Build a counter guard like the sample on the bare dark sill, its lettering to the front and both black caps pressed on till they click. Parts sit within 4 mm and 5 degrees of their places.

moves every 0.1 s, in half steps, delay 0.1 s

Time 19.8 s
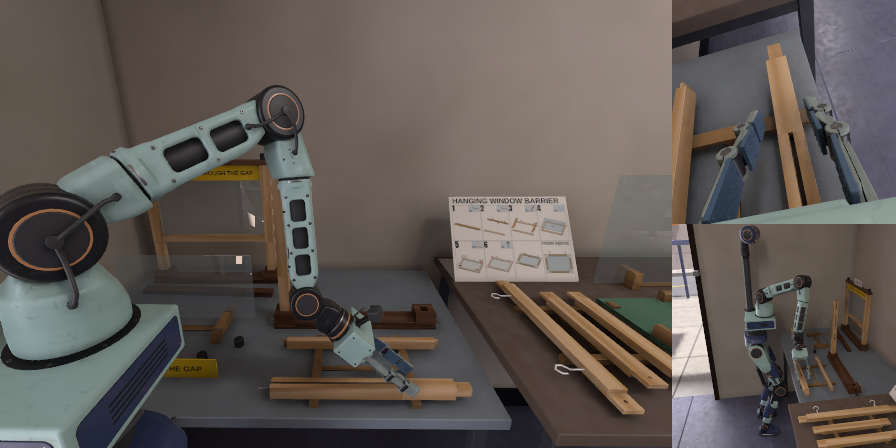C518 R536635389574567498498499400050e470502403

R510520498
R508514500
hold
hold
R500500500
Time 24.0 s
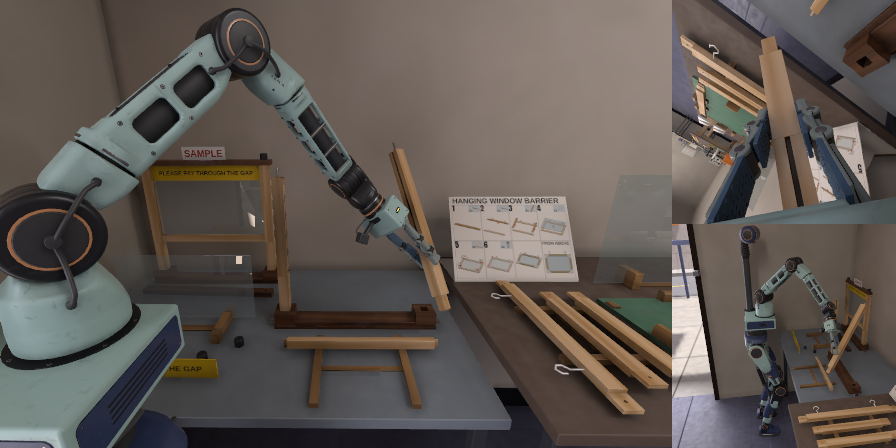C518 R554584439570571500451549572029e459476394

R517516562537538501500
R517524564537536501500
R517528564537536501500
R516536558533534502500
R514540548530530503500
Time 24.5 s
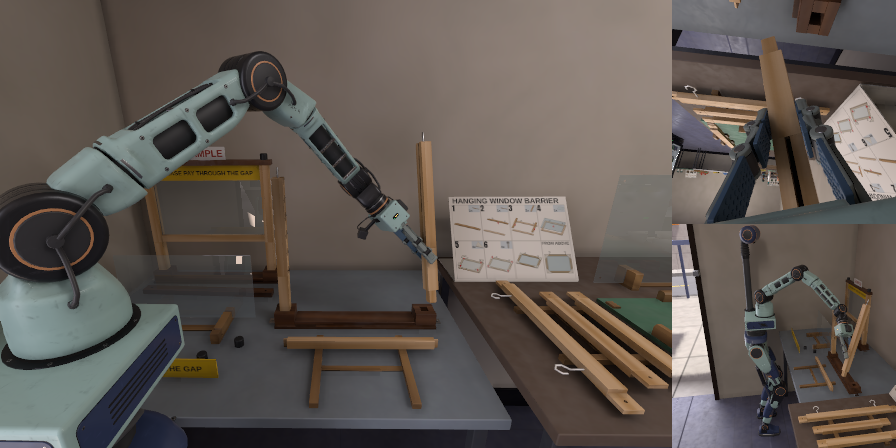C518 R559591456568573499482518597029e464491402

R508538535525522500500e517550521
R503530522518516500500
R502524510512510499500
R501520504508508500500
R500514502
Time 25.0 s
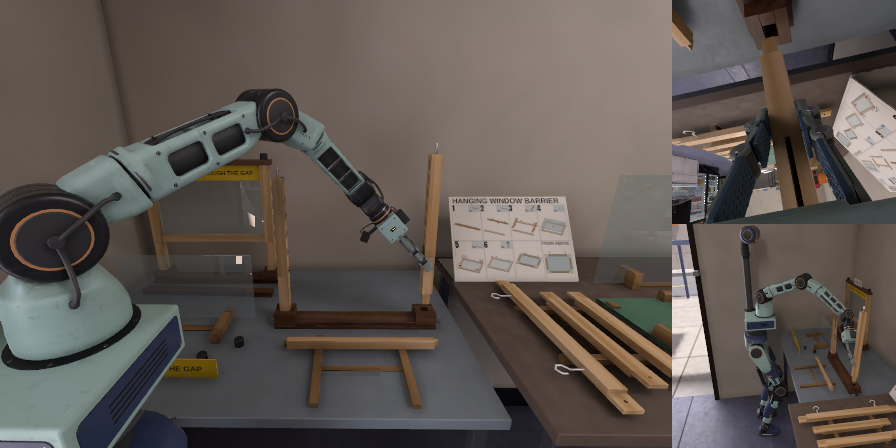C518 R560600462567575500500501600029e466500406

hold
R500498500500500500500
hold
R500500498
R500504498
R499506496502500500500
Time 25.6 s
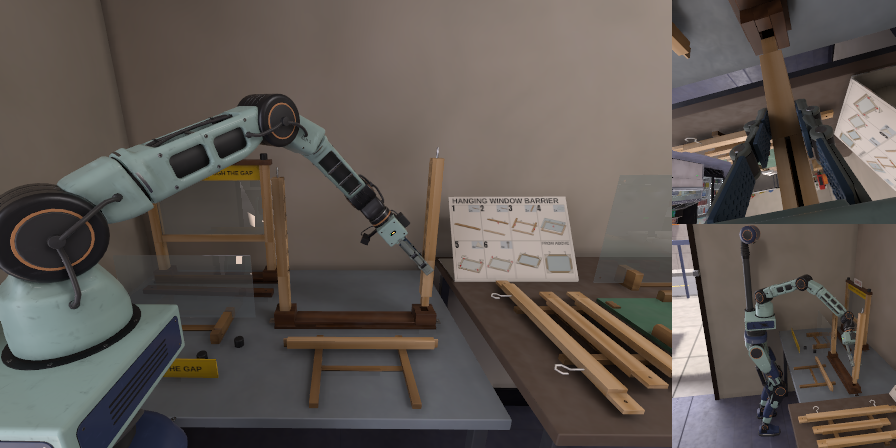C518 R560601462566575499501500600029e467501406

R500510498
R500510498
R500510500
R500510500
R500510500
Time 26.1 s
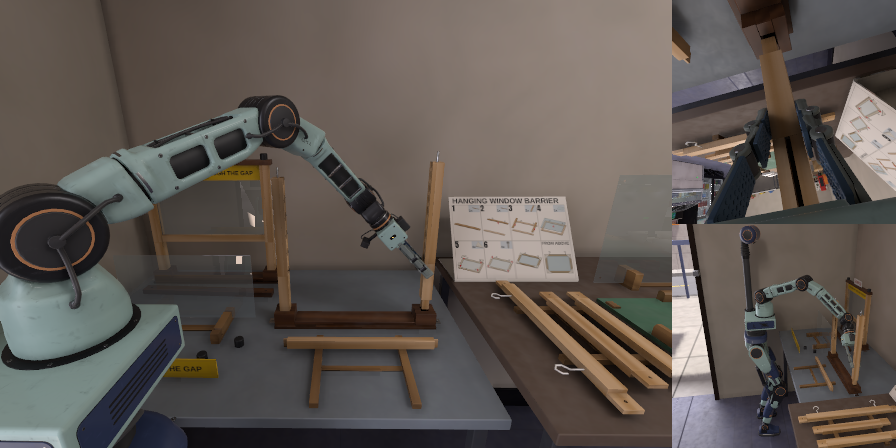C518 R560604462567575500501499600029e467502407

R500508500
R500508500
R500510500
R500510500
R500510500
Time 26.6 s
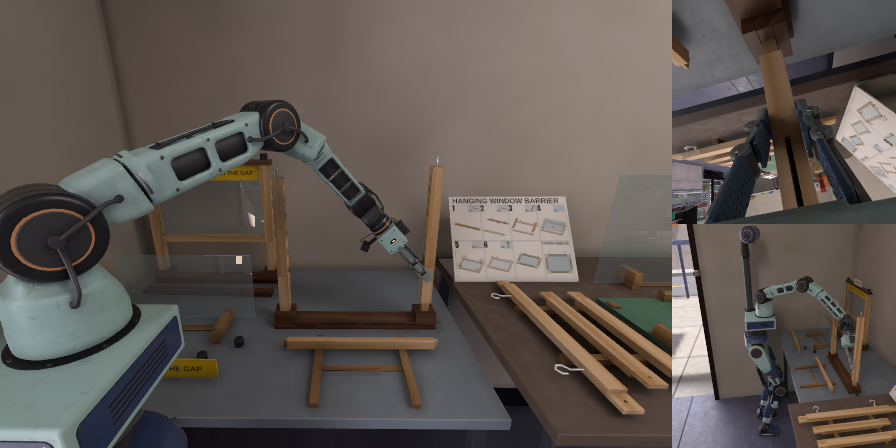C518 R560607462566575500501499600029e467504407

R500510498
R500510498
R500510500
R500510500
R500510500
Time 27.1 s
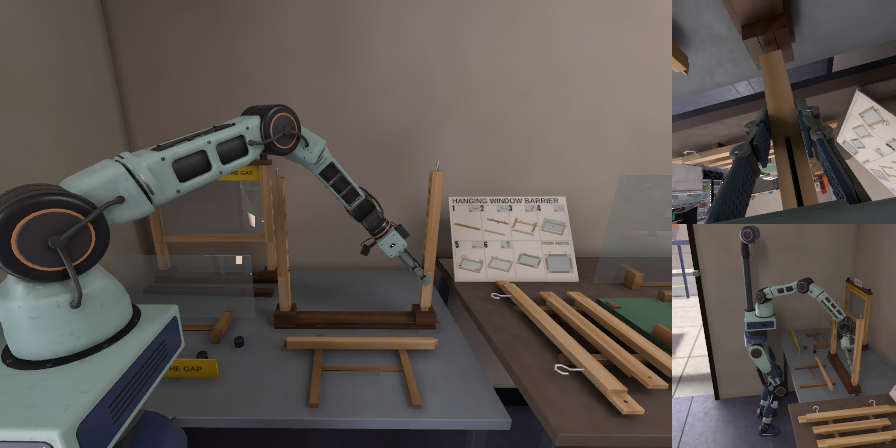C518 R560610462566575500501499600029e467506408

R500510500
R500510500
R500510500
R500510498
R500510498
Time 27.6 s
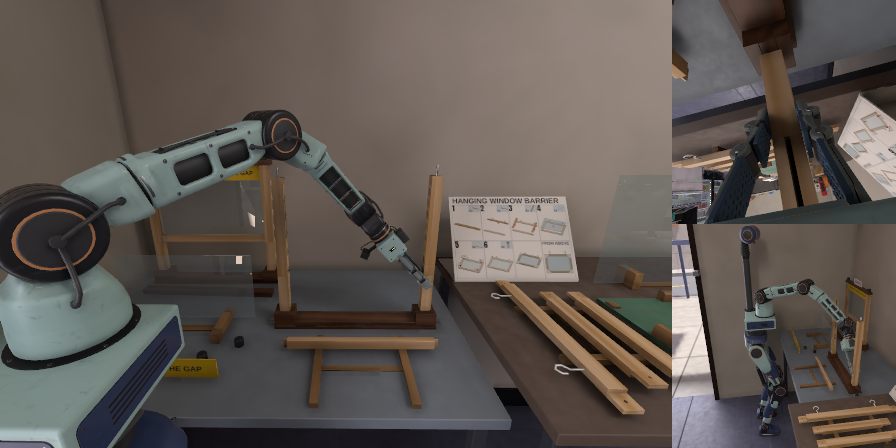C518 R560613462567575500501499600029e467508409

hold
hold
R502504500500500502527
hold
hold
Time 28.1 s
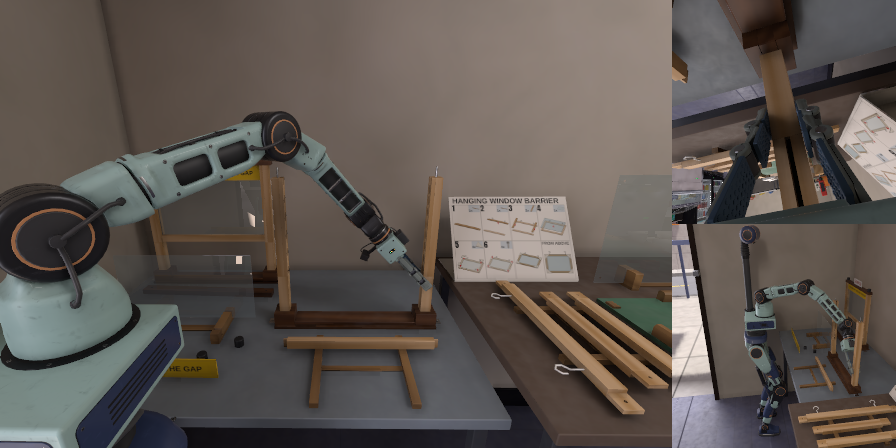C518 R561613462566575500501499600032e467509409

R498496499
R487486499
R473474500
R457456502496498499500
R445442501492494500500
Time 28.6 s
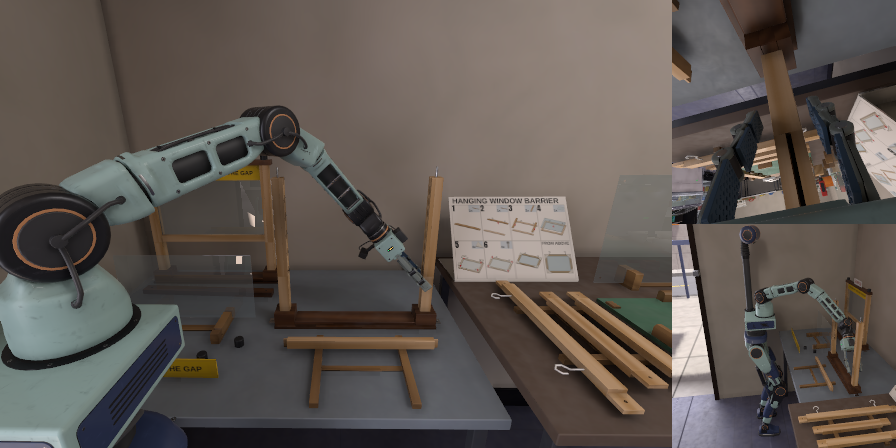C518 R557610462566575500501499600056e463502409

R441444494480482501500e472434486
R445454486466468502500
R457470482459462501500
R463480482459462501500
R468488479459462500500
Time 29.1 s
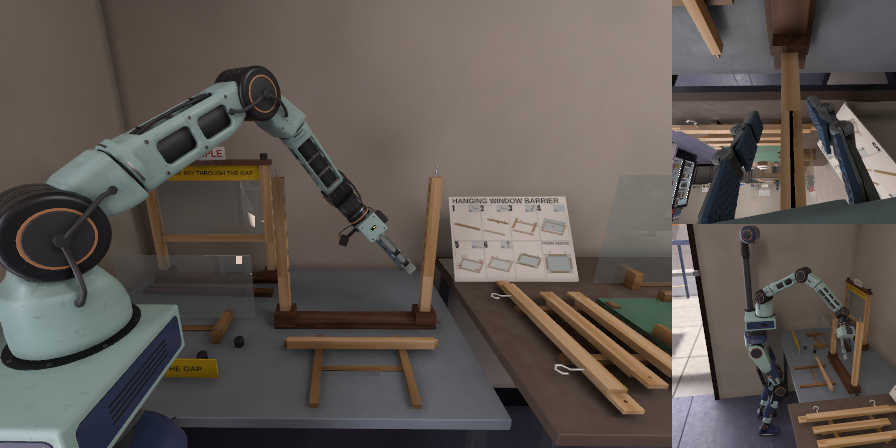C518 R543598459567574498477524594056e457487406

R472492478461462499500
R476496477461462501500
R480498478461462501500
R483502479463460499500
R483504479463460499500
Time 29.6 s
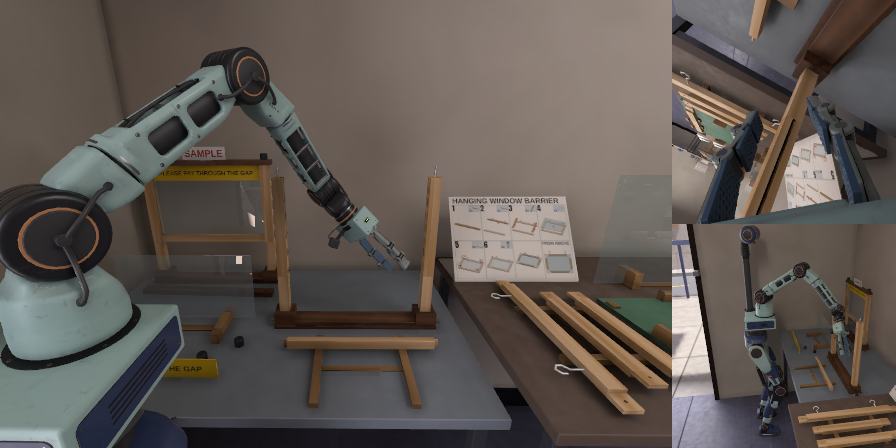C518 R536596453568573496447554566056e453482404

R483504481463460499500
R485506481463460501500e498490492
R488508482463460501500e500492492
R489508480463460501500e499492494
R488510482465460500500e495492497
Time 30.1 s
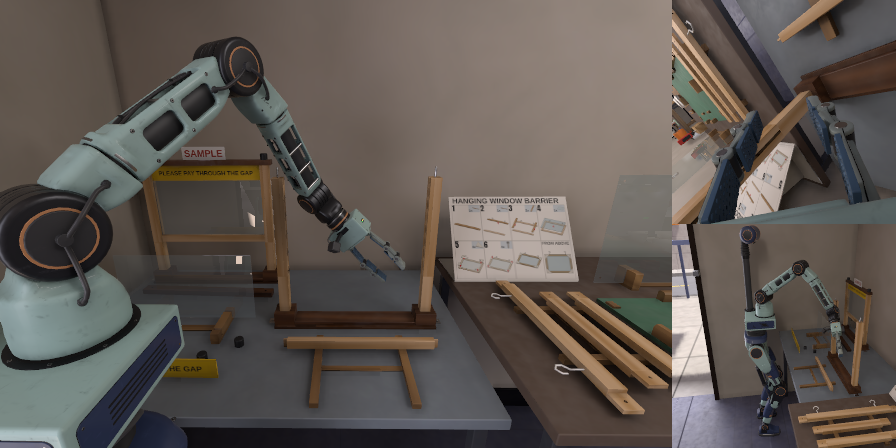C518 R532598447570571498431569519056e451479403

R490512482465460500500e497494497
R491514481463458501500
R493514481463460501500
R493516481464460503500
R493518481464460503500
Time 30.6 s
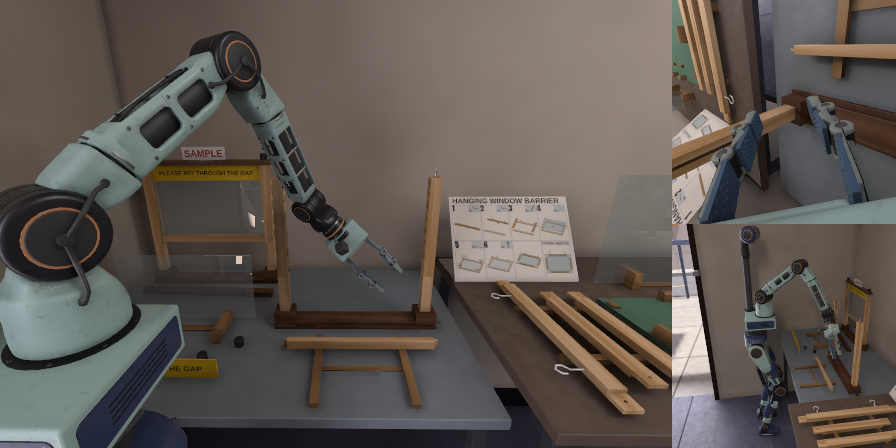C518 R530601442570571502433567469056e451478402

R495520479466460502500
R494524477464460503500
R494526477464460503500
R496528476462460503500
R496532476464462503500
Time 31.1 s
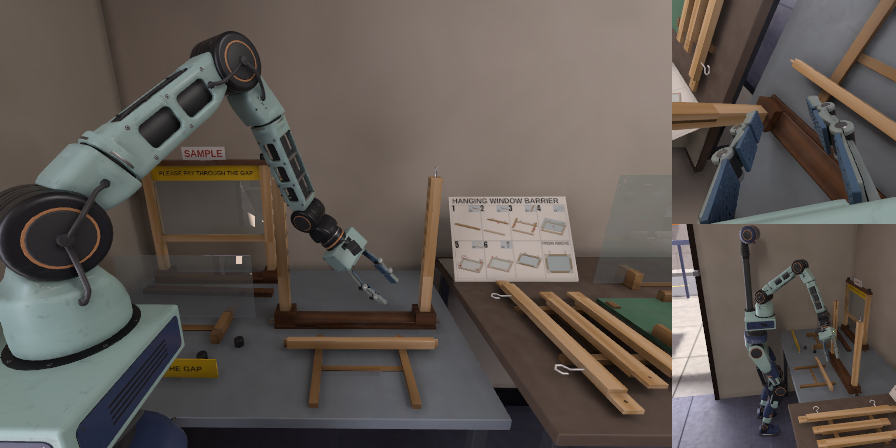C518 R528607436568573504453548426056e451479403

R498536476462462503500
R500540475462462503500
R503542477462462503500
R506546480464466504500
R511544485470470503500
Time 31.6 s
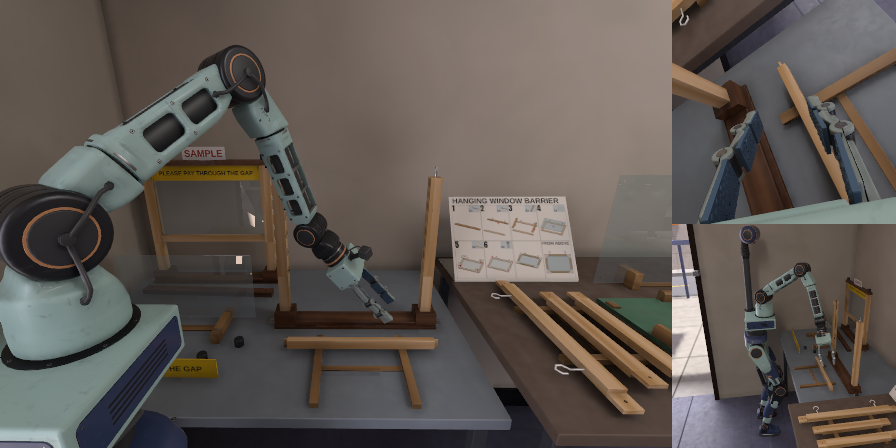C518 R529618430565576501484516403056e452486408

R510536491478478501500
R509526494485486499500
R504514501494494499500
R502504500498498500500
hold
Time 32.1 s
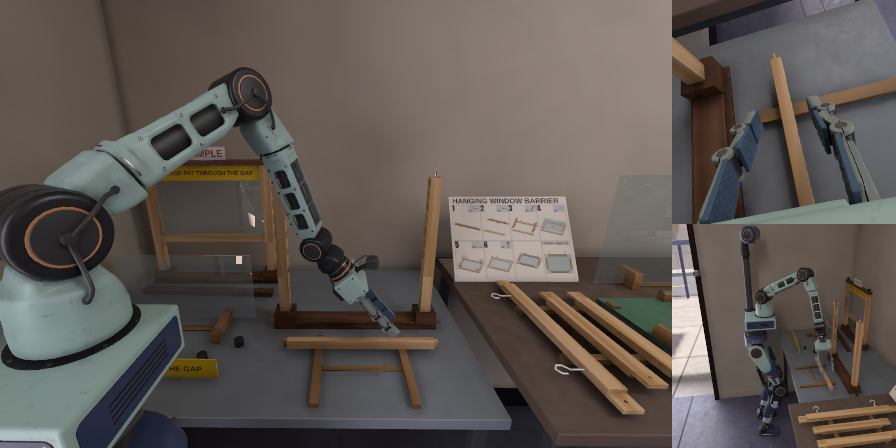C518 R531625428564577499498500400056e453492411

hold
R506516501500500500482
R513532501
R516544500
R518544500
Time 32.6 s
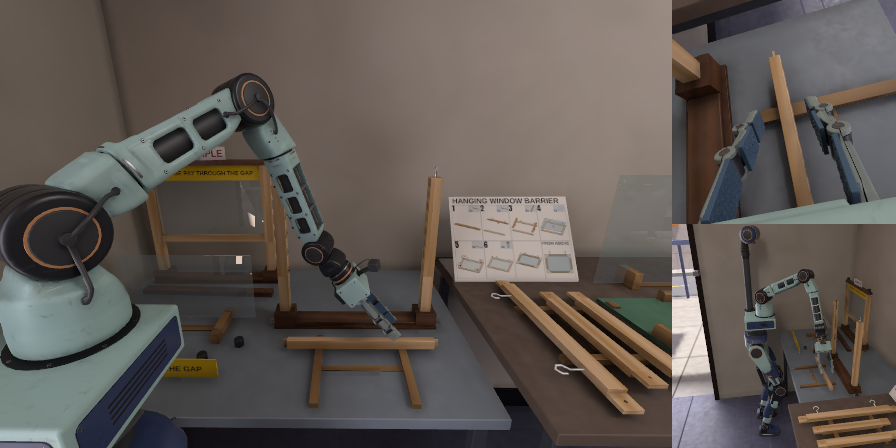C518 R533629428564577499498500400041e456497412

R516538500
R513530501502502501500
R508520500
R506514499500500500500
R502508500
